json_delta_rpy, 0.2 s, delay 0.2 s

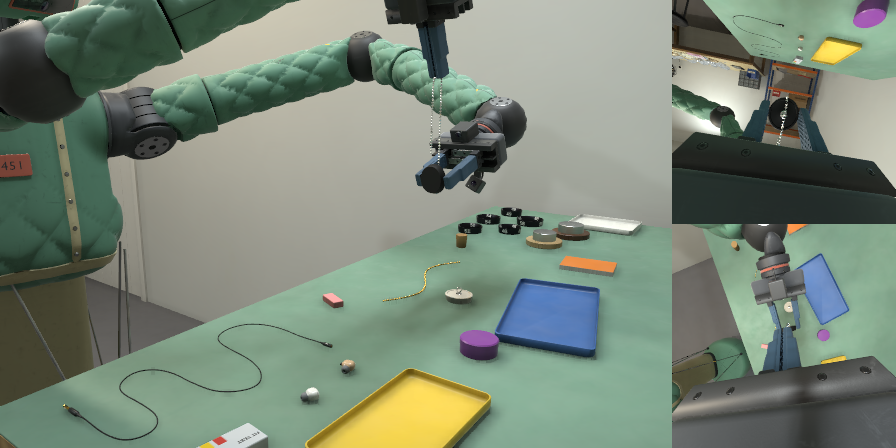R 797 401 373, -5 36 -93, 99 12 0, 1. L 795 409 212, 12 -93 -35, 99 12 2, 40. Camera 1353 -264 349, -74 63 -23, 65 76 -1

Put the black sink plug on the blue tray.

{"right": {"position": {"x": 0.8, "y": -4.3, "z": -11.3}, "grip": 0.00}, "left": {"grip": 0.35}}
